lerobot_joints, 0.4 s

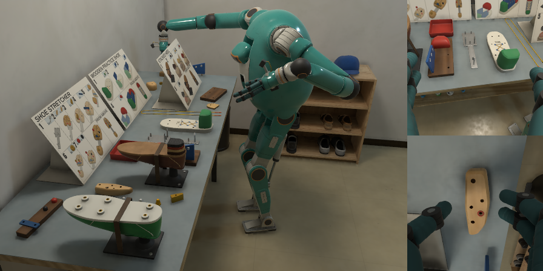R joints 61 64 -50 53 87 -84 101, 531 -495 73, 2 9 -100, -23 -97 -9, 56, tips 0 -37 146, 12 36 147, -12 36 147. L joints -40 47 68 122 -63 70 -131, 241 491 277, 78 -40 -48, -46 -89 0, 126, tips 0 75 145, 12 -74 147, -12 -74 147. Torso joints 488. Base. Camera 556 1850 834, -10 -87 -48, -99 12 0
{"right_j1.pos": 60.5, "right_j2.pos": 64.3, "right_j3.pos": -49.9, "right_j4.pos": 52.6, "right_j5.pos": 86.5, "right_j6.pos": -83.9, "right_j7.pos": 101.4, "right_grip.pos": 44, "right_thumb_x.pos": 0.0, "right_thumb_y.pos": -36.7, "right_thumb_z.pos": 145.5, "right_index_x.pos": 11.5, "right_index_y.pos": 36.0, "right_index_z.pos": 146.9, "right_middle_x.pos": -11.5, "right_middle_y.pos": 35.9, "right_middle_z.pos": 146.5, "left_j1.pos": -39.7, "left_j2.pos": 46.9, "left_j3.pos": 67.7, "left_j4.pos": 122.4, "left_j5.pos": -63.1, "left_j6.pos": 70.2, "left_j7.pos": -131.2, "left_grip.pos": 100, "left_thumb_x.pos": 0.0, "left_thumb_y.pos": 75.2, "left_thumb_z.pos": 145.4, "left_index_x.pos": 11.5, "left_index_y.pos": -74.1, "left_index_z.pos": 146.5, "left_middle_x.pos": -11.5, "left_middle_y.pos": -74.1, "left_middle_z.pos": 146.5, "t1.pos": 487.6, "forward.pos": 0.0, "left.pos": 0.0, "turn_left.pos": 0.0}

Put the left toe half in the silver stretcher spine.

{"right_j1.pos": 60.4, "right_j2.pos": 62.2, "right_j3.pos": -50.2, "right_j4.pos": 49.4, "right_j5.pos": 85.9, "right_j6.pos": -83.1, "right_j7.pos": 99.8, "right_grip.pos": 44, "right_thumb_x.pos": 0.0, "right_thumb_y.pos": -37.0, "right_thumb_z.pos": 145.5, "right_index_x.pos": 11.5, "right_index_y.pos": 36.9, "right_index_z.pos": 146.7, "right_middle_x.pos": -11.5, "right_middle_y.pos": 36.4, "right_middle_z.pos": 146.6, "left_j1.pos": -39.7, "left_j2.pos": 47.0, "left_j3.pos": 67.7, "left_j4.pos": 122.4, "left_j5.pos": -63.1, "left_j6.pos": 70.2, "left_j7.pos": -131.2, "left_grip.pos": 100, "left_thumb_x.pos": 0.0, "left_thumb_y.pos": 75.2, "left_thumb_z.pos": 145.4, "left_index_x.pos": 11.5, "left_index_y.pos": -74.1, "left_index_z.pos": 146.5, "left_middle_x.pos": -11.5, "left_middle_y.pos": -74.1, "left_middle_z.pos": 146.5, "t1.pos": 487.6, "forward.pos": 0.1, "left.pos": 0.0, "turn_left.pos": 0.0}
